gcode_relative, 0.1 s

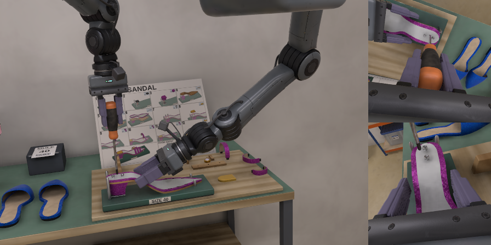R 411 41 78, 55 71 -45, 79 -61 0, 68. L 440 92 251, 0 1 -100, 47 88 1, 30. Base. Camera -415 716 504, 67 -70 -25, -74 -67 -7

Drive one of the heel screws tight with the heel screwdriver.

T1 G91 G1 X0.0 Y0.0 Z0.0 A0.0 B0.0 C0.0 S64.0
T2 G91 G1 X0.0 Y0.0 Z0.0 A0.0 B0.0 C0.0 S26.4
